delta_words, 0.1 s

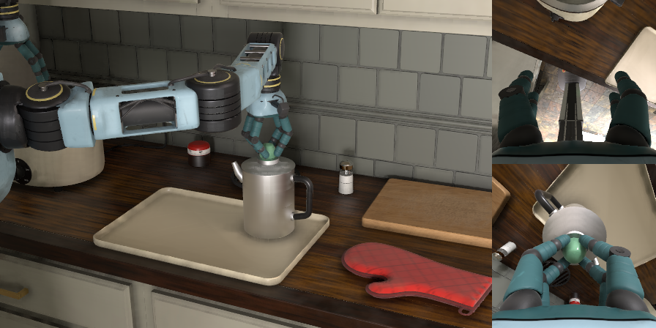R 31 579 1527, 0 100 0, -91 0 -41, 11, tips 19 -13 131, 19 14 130, -19 14 130, -19 -12 130. L -533 437 1649, 0 100 0, 100 0 -4, 112, tips 19 66 131, 19 -66 131, -19 -66 131, -19 66 131. Camera 773, -1 37 93, 100 3 0

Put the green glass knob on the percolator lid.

R right 1 down 1 cw 35 close 11t498507498i503489495m503489496r503509496 L away 1
